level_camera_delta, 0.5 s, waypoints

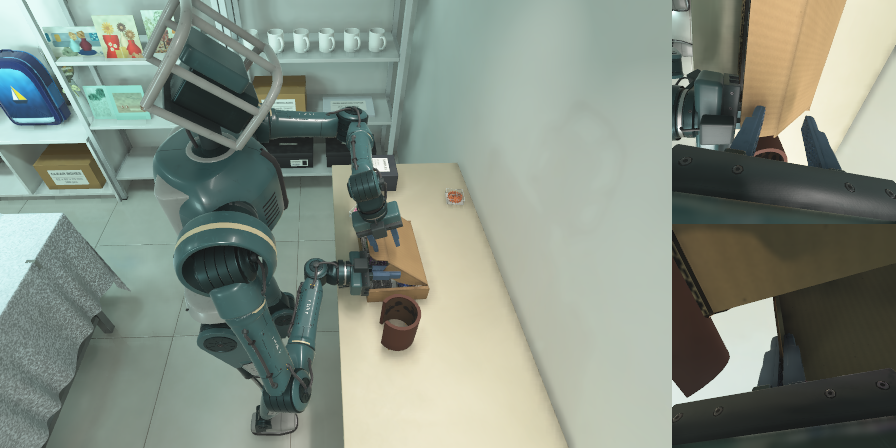R 159 844 611, 100 3 3, -3 -3 100, 2. L 129 768 647, 32 95 2, 95 -32 6, 44. Base. Camera 960, 0 73 68, 100 0 0

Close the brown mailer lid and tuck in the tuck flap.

R503500500498501502498 L518528499500500486501 B500500500
